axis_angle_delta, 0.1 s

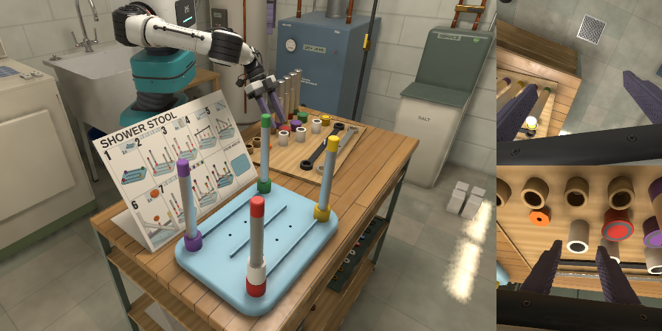R 492 -106 90, 48 -32 -82, 55 84 0, 51. L 420 308 340, 0 0 -100, 0 100 0, 128. Base. Camera 552 -1199 618, -13 82 -55, 99 15 0

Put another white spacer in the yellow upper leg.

right position: 0.3 -0.3 -0.6; rotation: 0.66 -0.46 0.59 0.3
left position: 0.0 0.0 0.0
base: 0.0 0.0 0.0
